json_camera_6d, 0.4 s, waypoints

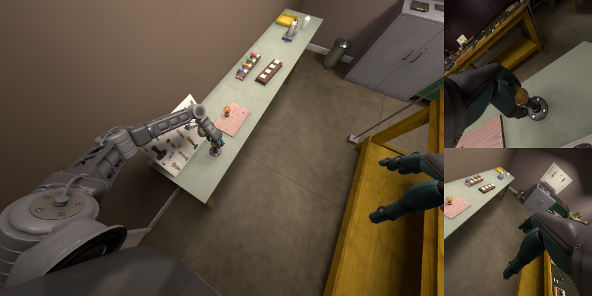R 300 75 274, 0 43 90, 57 -74 35, 96, tips 15 -12 123, 21 106 124, 4 106 125, -13 107 122. L -45 -30 860, 1 42 91, -84 -50 24, 51, tips 15 -13 125, 24 -80 126, 6 -80 125, -10 -41 62. Base. Camera 1747, 0 -43 -91
{"right": {"position": [0.300, 0.075, 0.274], "rotation": [-0.823, -0.514, 0.241, 0.568, -0.744, 0.351], "gripper": 0.096, "thumb": [0.015, -0.012, 0.123], "index": [0.021, 0.106, 0.124], "middle": [0.004, 0.106, 0.125], "ring": [-0.013, 0.107, 0.122]}, "left": {"position": [-0.045, -0.030, 0.860], "rotation": [-0.549, 0.759, -0.350, -0.836, -0.495, 0.238], "gripper": 0.051, "thumb": [0.015, -0.013, 0.125], "index": [0.024, -0.080, 0.126], "middle": [0.006, -0.080, 0.125], "ring": [-0.010, -0.041, 0.062]}, "base": [0.000, 0.000, 0.000]}

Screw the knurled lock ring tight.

{"right": {"position": [0.300, 0.076, 0.275], "rotation": [-0.823, -0.514, 0.242, 0.568, -0.744, 0.351], "gripper": 0.096, "thumb": [0.015, -0.012, 0.123], "index": [0.021, 0.106, 0.124], "middle": [0.004, 0.106, 0.125], "ring": [-0.013, 0.107, 0.122]}, "left": {"position": [-0.045, -0.028, 0.860], "rotation": [0.160, 0.894, -0.418, -0.987, 0.147, -0.062], "gripper": 0.052, "thumb": [0.015, -0.014, 0.125], "index": [0.024, -0.080, 0.126], "middle": [0.006, -0.080, 0.125], "ring": [-0.010, -0.041, 0.065]}, "base": [0.000, 0.000, 0.000]}
